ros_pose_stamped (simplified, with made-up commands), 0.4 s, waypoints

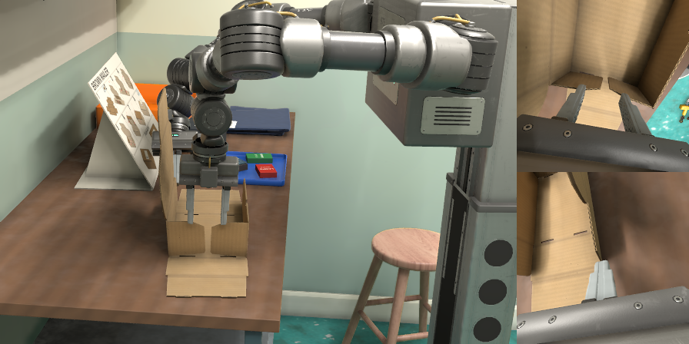R 564 -193 49, 0 67 -74, 100 -2 -2, 0. L 493 136 88, 2 0 -100, -100 2 -2, 53. Base. Camera 521 1539 653, -8 -94 -32, -100 8 4
right_pose: {position: {x: 0.5641, y: -0.1928, z: 0.0486}, orientation: {x: -0.669, y: -0.650, z: -0.249, w: 0.259}}
right_gripper: {position: 0.0000}
left_pose: {position: {x: 0.4933, y: 0.1362, z: 0.0876}, orientation: {x: -0.701, y: 0.713, z: -0.009, w: 0.007}}
left_gripper: {position: 0.0531}
base: {forward: 0.0000, left: 0.0000, turn_left: 0.000}

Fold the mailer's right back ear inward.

right_pose: {position: {x: 0.5472, y: -0.1524, z: 0.0372}, orientation: {x: -0.678, y: -0.659, z: -0.249, w: 0.211}}
left_pose: {position: {x: 0.4946, y: 0.1393, z: 0.0685}, orientation: {x: -0.700, y: 0.714, z: 0.002, w: 0.000}}
left_gripper: {position: 0.0546}
base: {forward: -0.0001, left: 0.0000, turn_left: -0.001}
